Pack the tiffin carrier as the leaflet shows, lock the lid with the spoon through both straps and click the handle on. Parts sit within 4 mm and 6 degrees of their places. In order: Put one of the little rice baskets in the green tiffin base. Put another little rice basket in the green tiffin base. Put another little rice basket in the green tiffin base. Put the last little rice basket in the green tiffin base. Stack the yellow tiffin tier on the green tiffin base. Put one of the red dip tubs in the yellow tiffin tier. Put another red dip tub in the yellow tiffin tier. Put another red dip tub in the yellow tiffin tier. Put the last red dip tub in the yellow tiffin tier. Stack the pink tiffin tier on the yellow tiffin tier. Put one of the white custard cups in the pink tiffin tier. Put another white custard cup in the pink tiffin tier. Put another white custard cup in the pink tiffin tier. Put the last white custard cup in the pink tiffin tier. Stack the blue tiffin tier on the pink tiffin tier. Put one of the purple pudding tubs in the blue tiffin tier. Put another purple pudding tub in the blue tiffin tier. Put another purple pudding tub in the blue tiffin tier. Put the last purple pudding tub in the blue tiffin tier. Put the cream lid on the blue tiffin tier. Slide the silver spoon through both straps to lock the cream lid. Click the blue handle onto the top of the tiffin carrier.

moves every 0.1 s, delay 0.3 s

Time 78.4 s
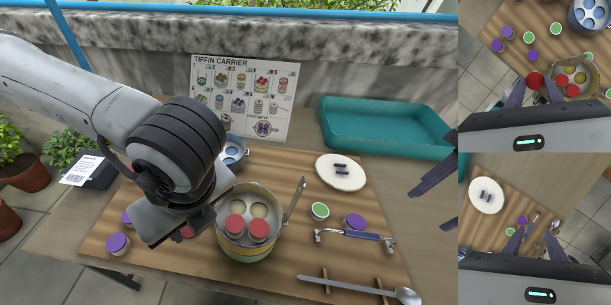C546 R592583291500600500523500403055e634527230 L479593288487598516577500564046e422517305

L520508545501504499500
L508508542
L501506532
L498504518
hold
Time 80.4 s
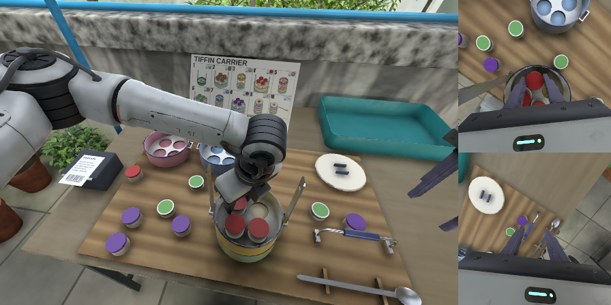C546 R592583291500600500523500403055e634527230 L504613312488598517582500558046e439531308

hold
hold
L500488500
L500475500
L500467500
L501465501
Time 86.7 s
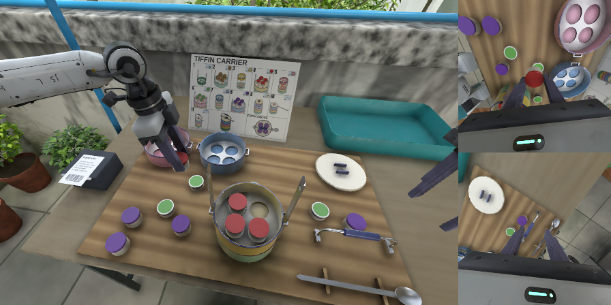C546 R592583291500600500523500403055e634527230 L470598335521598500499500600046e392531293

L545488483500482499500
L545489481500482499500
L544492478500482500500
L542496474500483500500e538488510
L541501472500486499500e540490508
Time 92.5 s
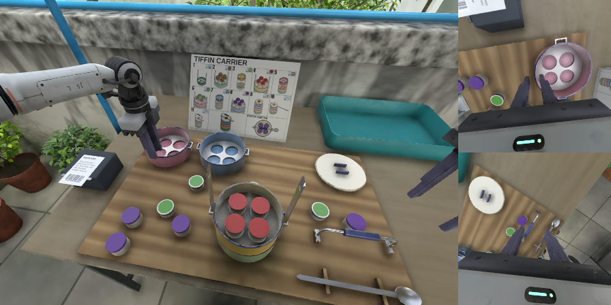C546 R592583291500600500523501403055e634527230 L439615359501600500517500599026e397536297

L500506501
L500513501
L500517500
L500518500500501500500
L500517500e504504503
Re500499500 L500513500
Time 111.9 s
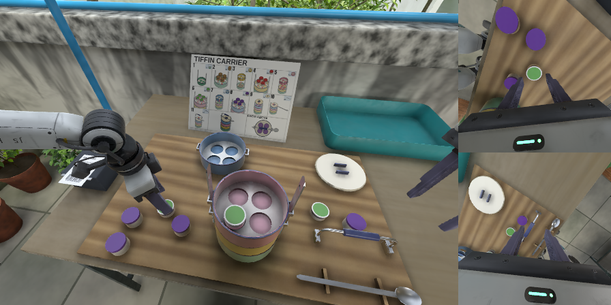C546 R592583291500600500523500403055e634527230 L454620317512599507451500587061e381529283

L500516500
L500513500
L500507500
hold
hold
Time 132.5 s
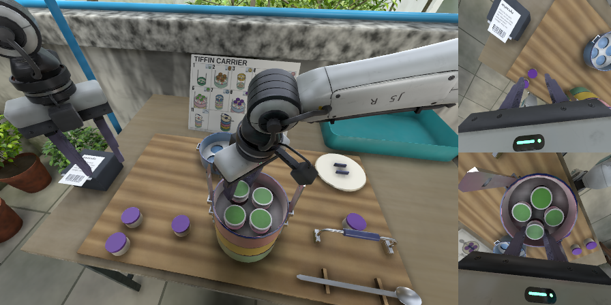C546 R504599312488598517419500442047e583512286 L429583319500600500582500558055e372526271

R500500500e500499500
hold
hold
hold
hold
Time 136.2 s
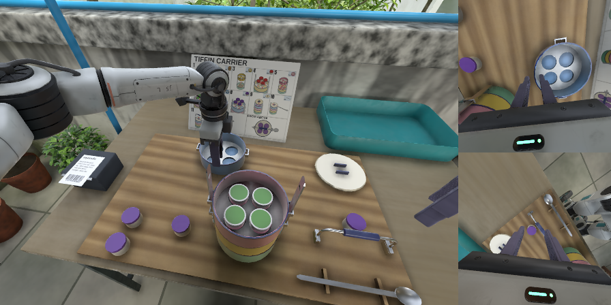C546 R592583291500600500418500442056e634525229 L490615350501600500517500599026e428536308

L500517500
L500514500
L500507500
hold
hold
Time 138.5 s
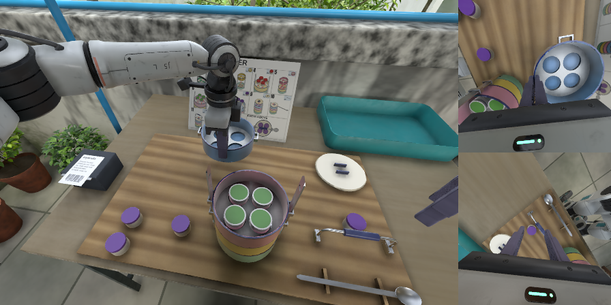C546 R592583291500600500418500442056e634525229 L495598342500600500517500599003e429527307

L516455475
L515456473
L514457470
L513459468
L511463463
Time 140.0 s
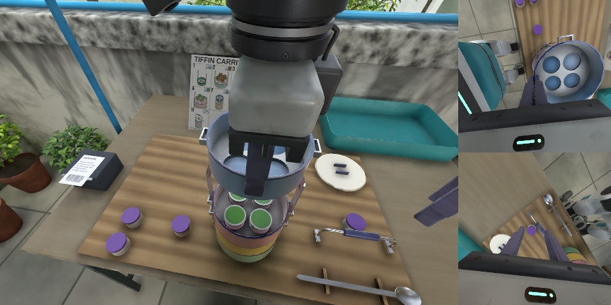C546 R592583291500600500418500442056e634525229 L507556284500600500517500599003e433497298

L500499500
L500500500
L500504500
L501510500502500500500
L501516501
L500520501
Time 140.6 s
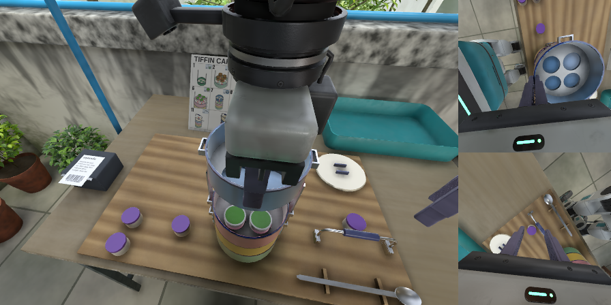C546 R592583291500600500418500442056e634525229 L506558283500600499517501599003e433498299

L499522500
L500521500
L500516500
L501511500
L500508500
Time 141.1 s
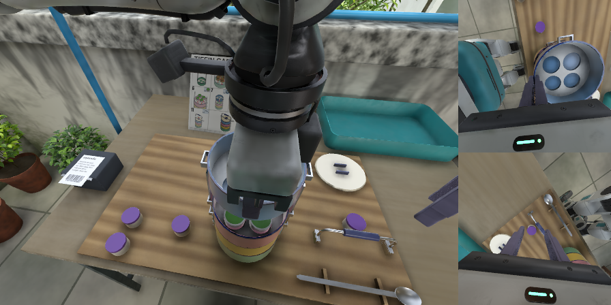C546 R592583291500600500418500442056e634525229 L507568283500600501517499599003e434502301

L500507500
L500504500
hold
hold
L500507500
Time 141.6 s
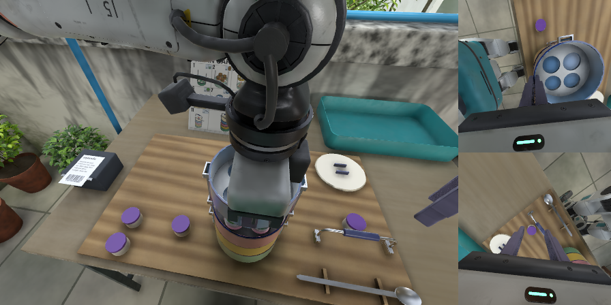C546 R592583291500600500418500442056e634525229 L507575283500600501517499599003e434505302

L500516501
L500520501
L500518500
L500512500
L500508500500500500519
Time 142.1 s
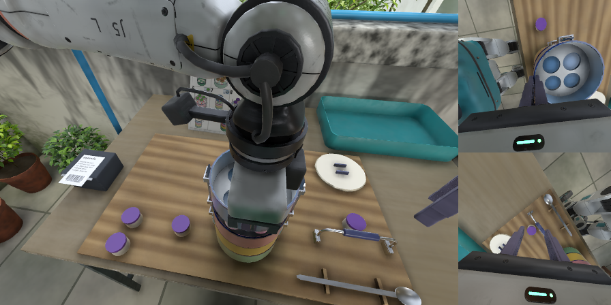C546 R592583291500600500418500442056e634525229 L507579283500600501517499599003e434507303

hold
hold
hold
L500500500
hold
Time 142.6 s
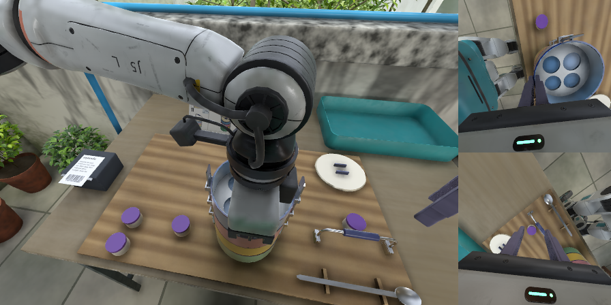C546 R592583291500600500418500442056e634525229 L507585283500600500517500599016e435511304

hold
L500489500
L499477500e496487495
L495470500e491484493
L488470501e484486493
L473479502500503500500
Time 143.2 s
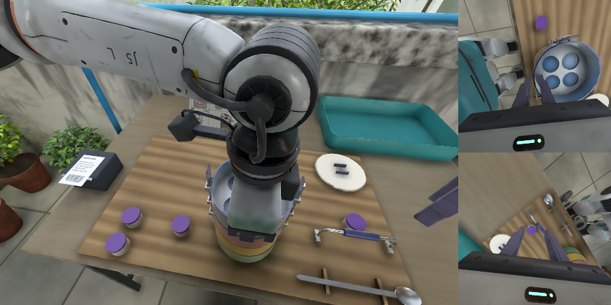C546 R592583291500600500418500442056e634525229 L507582283500600500517500599022e435509304

L458491503500506500511
L452504507500508500500
L453514510499510500522
L455521513499511501500
L457525515500511501529
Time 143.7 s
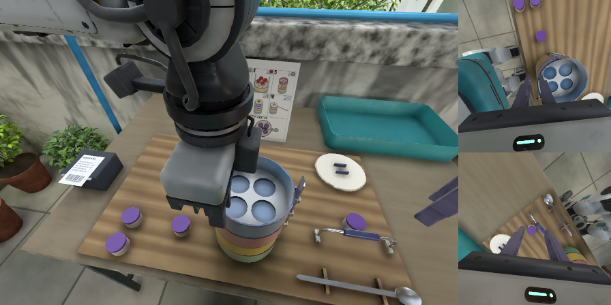C546 R592583291500600500418500442056e634525229 L493571284501600501523499597022e421505300

L459527516500512501500e461524483
L460528517500512501505e464523480
L462529518501511501500e466522478
L462530518501511501500e469521476
L462530517500512501500e471518474
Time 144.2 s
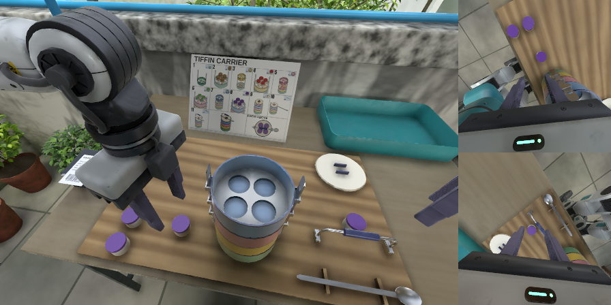C546 R592583291500600500418500442056e634525229 L469584292501600500543500590060e395519293

L463531518500512501500
L464532518501511500500
L464533517501511500500
L465534516501509501500
L468534515500507501500
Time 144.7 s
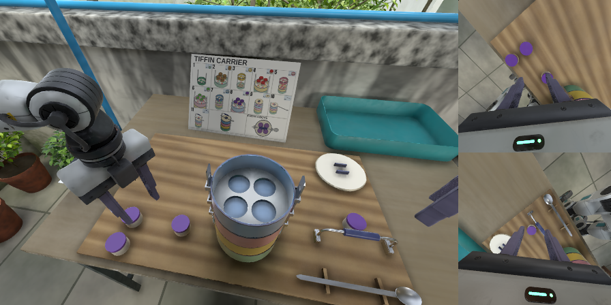C546 R592583291500600500418500442056e634525229 L448600302501600499562500578060e378530279

L477529511500504501500
L486523507
L494513503
L499503501501500500500
hold
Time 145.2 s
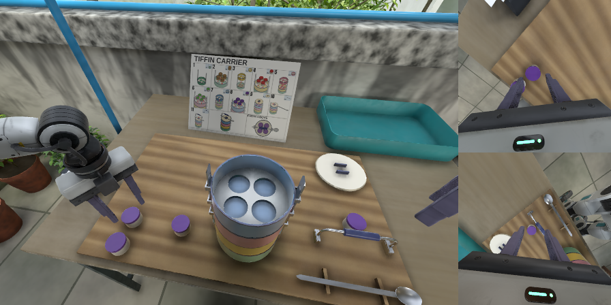C546 R592583291500600500418500442056e634525229 L432618309500600499572500570060e371537269

hold
hold
L500500500
L500505500
L500513499
L500518499
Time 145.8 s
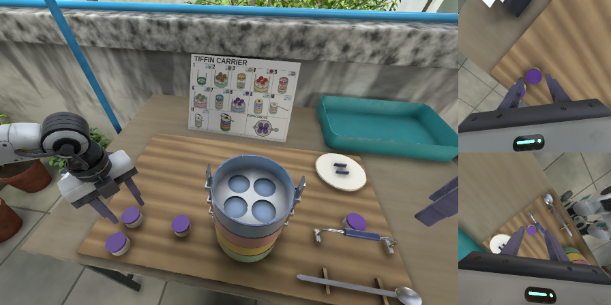C546 R592583291500600500418500442056e634525229 L431620310500600500572500570060e370538268

L500518500
L500514500
hold
L500501500
hold
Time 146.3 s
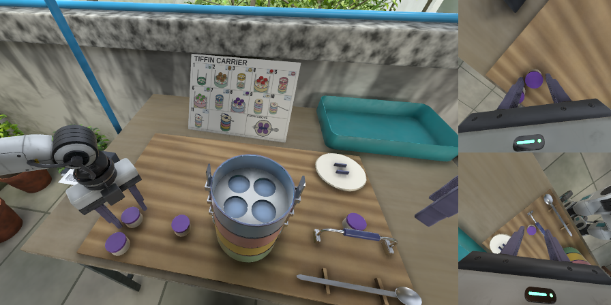C546 R592583291500600500418500442056e634525229 L431627310500600500572500570060e371540269

L500500500500500500482
hold
hold
hold
hold
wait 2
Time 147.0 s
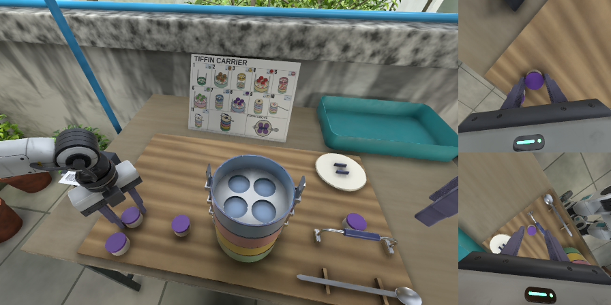C546 R592583291500600500418500442056e634525229 L431628310500600500572500570046e371540270

hold
L500488500
L502475501
L508463503e501487504
L516457505e507486512
L525458508e512487520
L531462509e519485527
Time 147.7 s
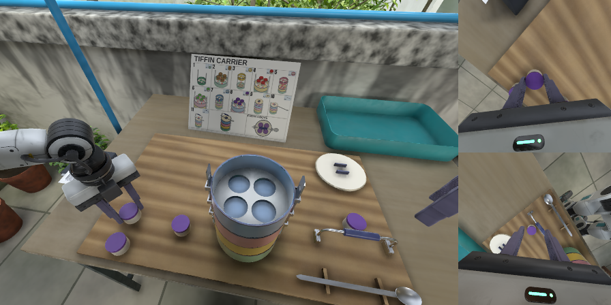C546 R592583291500600500418500442056e634525229 L432621310500600500572500570046e371539269

L535464511
L537465511
L538467512
L539469512500501499500
L540470512
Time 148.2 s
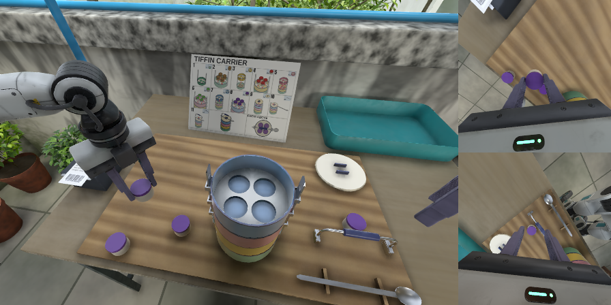C546 R592583291500600500418500442056e634525229 L448599315500600500572500570046e379531280

L540470512
L540470511
L541470510
L542472507e540480514
L543473504
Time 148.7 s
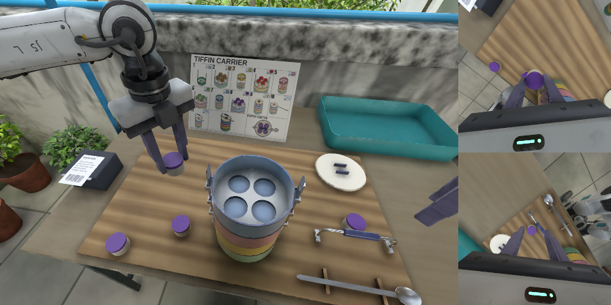C546 R592583291500600500418500442056e634525229 L469582321500600500572500569046e397523295

L543475497501501500500
L542479489
L537490478
L529502469
L518512474
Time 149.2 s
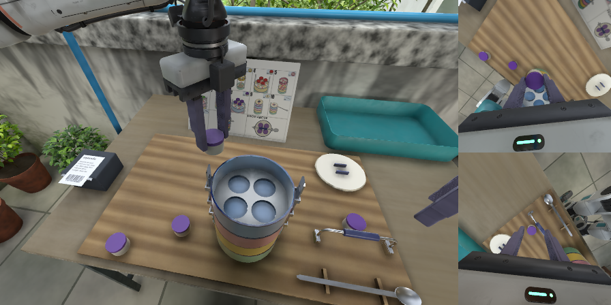C546 R592583291500600500418500442056e634525229 L493567322499600500573500569046e419513303

L510517486
L504512495
L501504498
hold
hold
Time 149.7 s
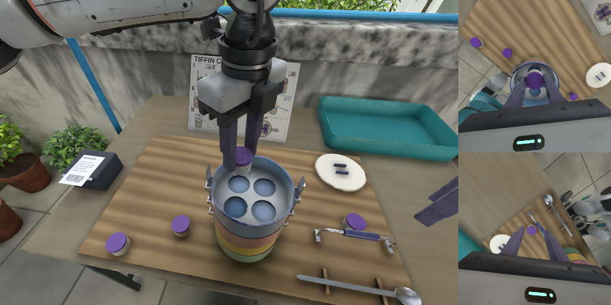C546 R592583291500600500418500442056e634525229 L504571311500600501573500569046e430512304

L500512501
L500524500
L500529500
L500527500
L500521500e497506501
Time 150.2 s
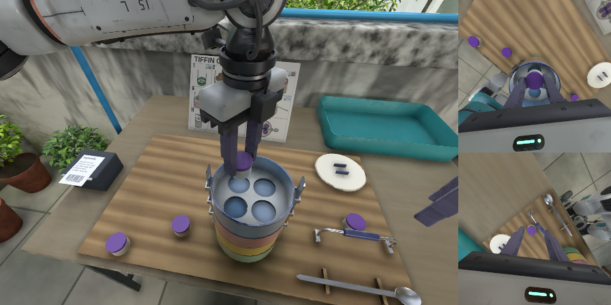C546 R592583291500600500418500442056e634525229 L504575311500600500573500569046e430513305

L499514500500500500510e497502500
L500506500500500500509e500504501
Le500503501
hold
hold
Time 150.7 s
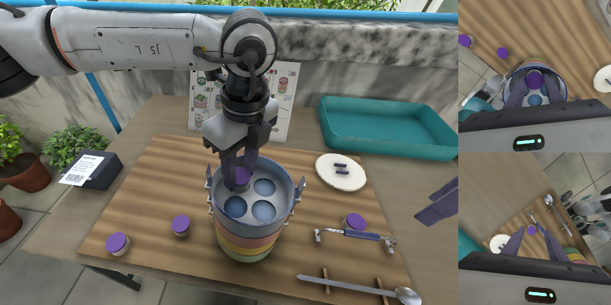C546 R592583291500600500418500442056e634525229 L504586311500600500573500569046e429518306

hold
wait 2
L500489500
L500477501
L498470505
L495470512
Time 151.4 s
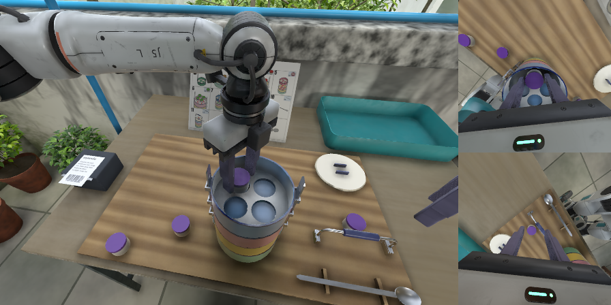C546 R592583291500600500418500442056e634525229 L504586311500600500573500569055e429519306

L489478526
L483489536
L476501532
L471511520500500500503
L465520505
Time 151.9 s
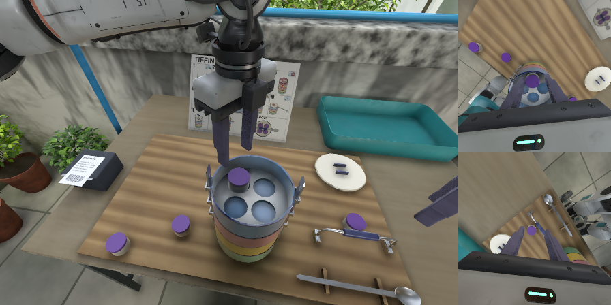C546 R592583291500600500418500442056e634525229 L501572319500600500573500569055e428514305

L460526493e458511490
L458528487
L459527483500499500505
L461527480
L461528479
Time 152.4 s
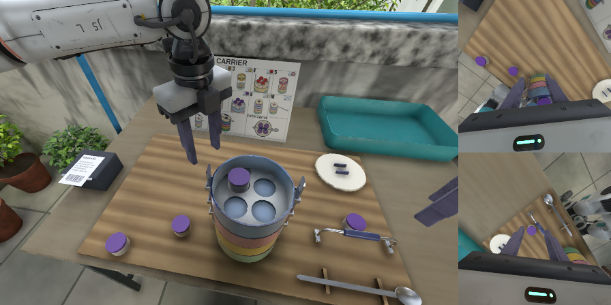C546 R592583291500600500418500442056e634525229 L482581324500600500573500569057e413519302

L461528479
L461528478
L462527477
L462527476
L463528476
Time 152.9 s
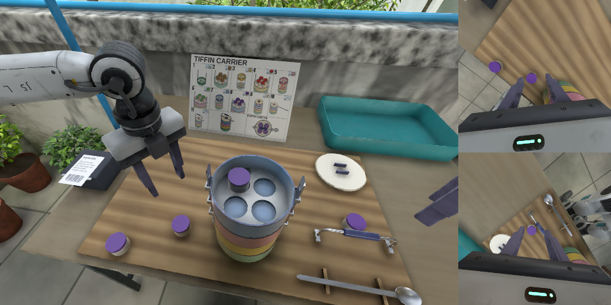C546 R592583291500600500418500442056e634525229 L460596313501600500572499569060e390527291

L463527476500499501500
L463527475
L464526476
L471521481
L480515486499500500500
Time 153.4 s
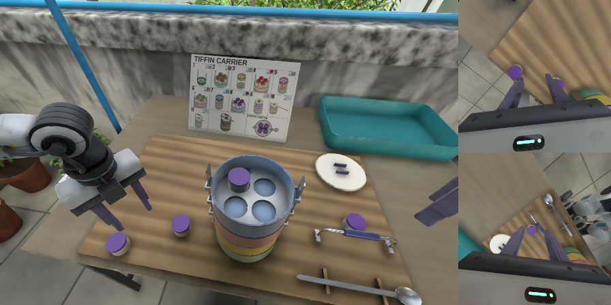C546 R592583291500600500418500442056e634525229 L440612300500600501572499570060e372535272

L490508492
hold
hold
hold
L499508500
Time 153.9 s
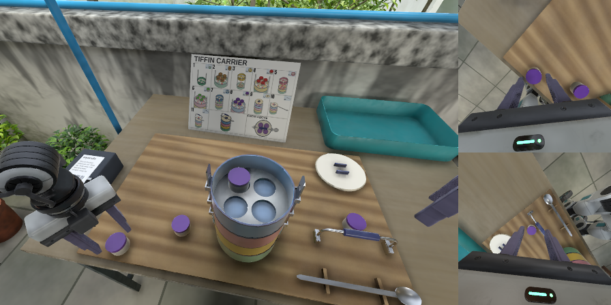C546 R592583291500600500418500442056e634525229 L428620292501600500572499570060e364538255

L499517499
L499520499
L500517499
L500510500
hold
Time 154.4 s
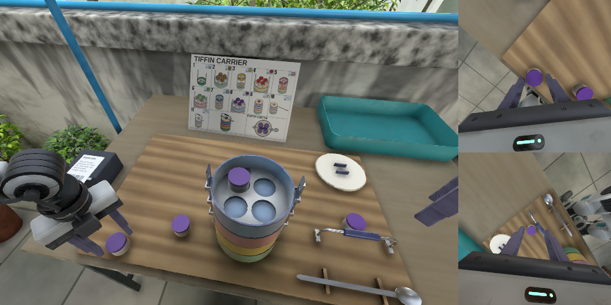C546 R592583291500600500418500442056e634525229 L428625292500600500572500570060e365539256

hold
L500500500500500500482
hold
hold
hold
hold
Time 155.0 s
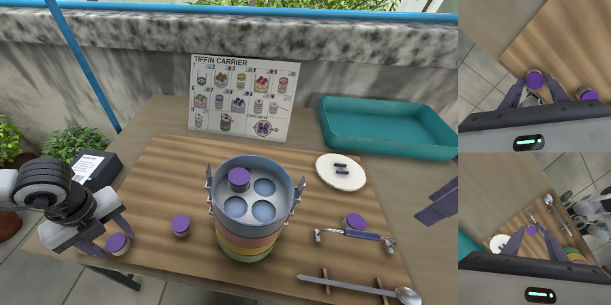C546 R592583291500600500418500442056e634525229 L428629292500600500572500570060e365540257

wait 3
L501486500
L502472500
L509461499e500490503
L519455498e504489514
L528455497e511488525
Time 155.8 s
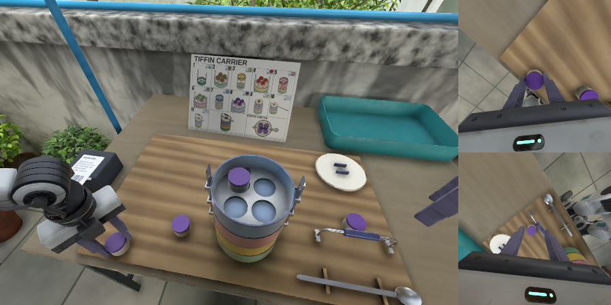C546 R592583291500600500418500442056e634525229 L428626292500600500572500570046e365539256

L533458495e516484534
L537460495e520482539
L540462495
L542464495
L543466495
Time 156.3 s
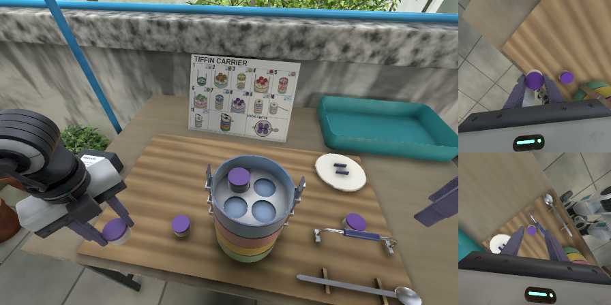C546 R592583291500600500418500442056e634525229 L439603290500600500572500570046e369533265

L544467495500501499500
L544467496e542471529
L545469497e545472525
L546471498e547474521
L548474500e548477517
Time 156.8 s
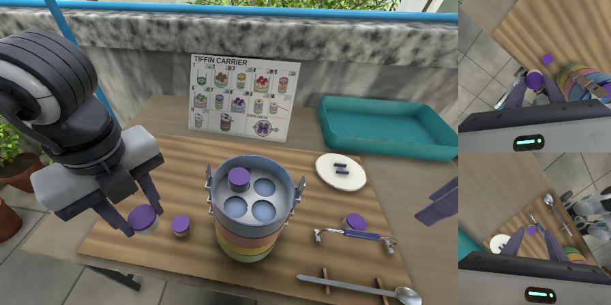C546 R592583291500600500418500442056e634524229 L462583287499600500572500569046e387520287

L549477503500501499500e549482514
L550483507e549486511
L551490511e549490508
L552498515e548496507
L549506516e545502506
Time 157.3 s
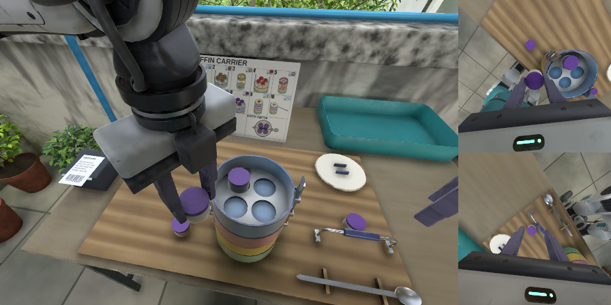C546 R592583291500600500418500442056e634525229 L488568287499600500573500569046e414506299

L536514513e532506504
L521518508
L508512505
L502504502
hold
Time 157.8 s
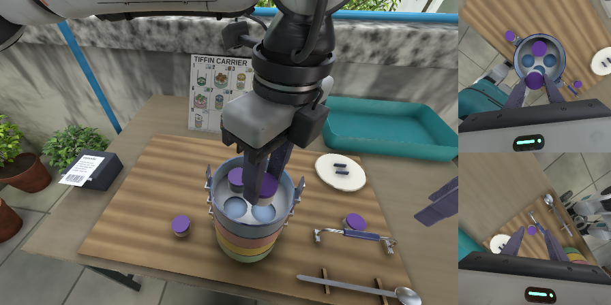C546 R592583291500600500418500442056e633525229 L513568293499600499573501569046e439505302

hold
L499512501
L500524500
L500529500
L500527500
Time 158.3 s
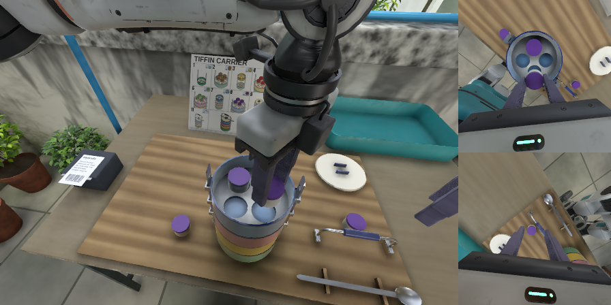C546 R592583291500600500418500442056e634525229 L516571295500600500573500569046e441506303

L500520500
L500514499500501500510
L500507500500500500509
L500502500500500500500
hold
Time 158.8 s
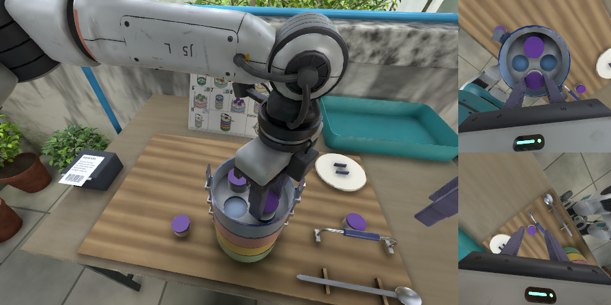C546 R592583291500600500418500442056e634525229 L516585295500600500573500569046e441513305

hold
hold
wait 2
L500489500
L499476500
L497466498
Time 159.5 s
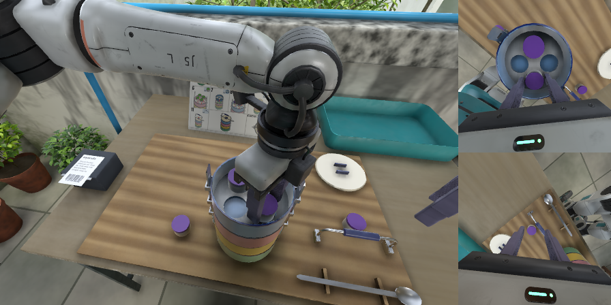C546 R592583291500600500418500442056e634525229 L516586295500600500573500568055e441514305

L493462495
L481466489
L468473482499500500500
L459484477e461489492
L456495476499499499503
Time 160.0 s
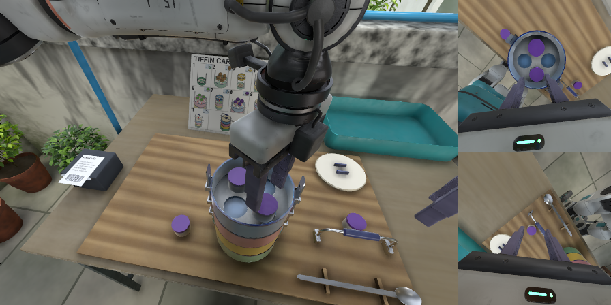C546 R592583291500600500418500442056e634525229 L514573294500600500573500568055e439508303

L454506481
L454515489498500500504
L458524502
L463531513498499500500
L470535521498499500500
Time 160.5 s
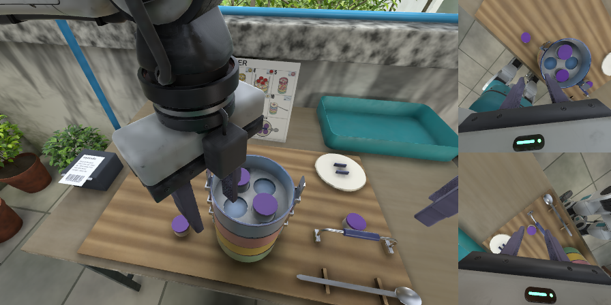C546 R592583291500600500418500442056e634525229 L490567282502600500573498569055e418504299

L476537526e473525492
L481539528499500500500
L484541527
L486543524500499499500
L488545520500499499500
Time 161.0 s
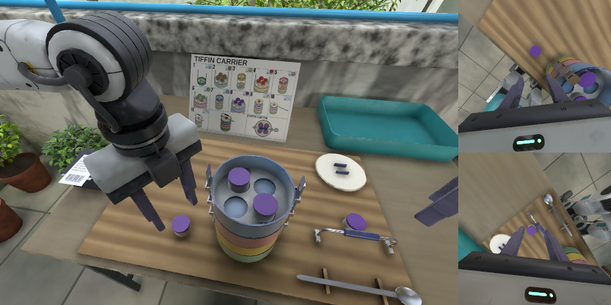C546 R592583291500600500418500442056e634525229 L473585292503600496572500569059e397519294

L490548515
L493547511500500500500e499519500
L497539506
L499528502
L500514500
